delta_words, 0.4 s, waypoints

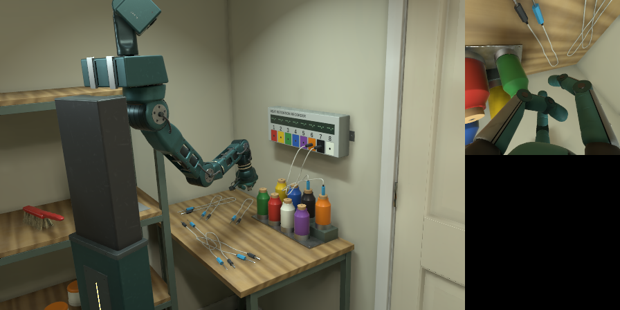R 43 598 1706, 6 75 66, -24 -63 74, 30, tips 0 29 106, 17 10 152, -18 10 152. Base. Camera 755, -1 25 97, 100 5 0

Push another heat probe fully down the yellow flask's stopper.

R left 72 down 112 away 19 tipnear 3 cw 24 tipleft 12 open 1t500500501i501500500m499500500 B500500500
